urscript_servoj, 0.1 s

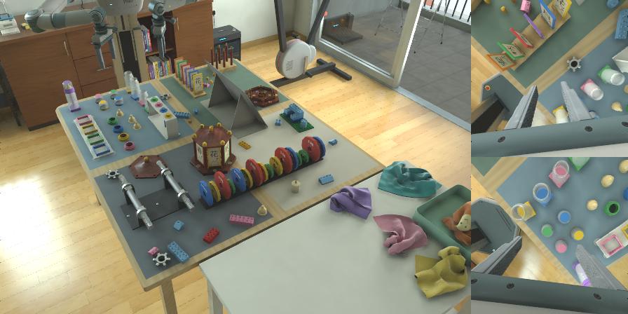R joints 78 37 -77 108 -97 98 16, 579 -170 1017, 0 0 -100, 80 -60 0, 112. L joints 93 33 -97 105 90 -84 -40, 587 135 1018, 0 0 -100, 93 -38 0, 48. Torso joints 785. Base. Camera 2743 -234 2024, -72 27 -64, 35 93 0
servoj([1.3682, 0.6446, -1.3495, 1.8805, -1.6966, 1.7098, 0.2827]) # right
rq_move(33) # right
servoj([1.6167, 0.5705, -1.6926, 1.8336, 1.5765, -1.4642, -0.6963]) # left
rq_move(159) # left
set_torso([0.785])
set_base([0.000, 0.000, 0.0000])

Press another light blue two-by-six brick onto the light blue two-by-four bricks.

servoj([1.3684, 0.6442, -1.3496, 1.8810, -1.6966, 1.7101, 0.2835]) # right
set_base([0.010, -0.065, 0.0193])
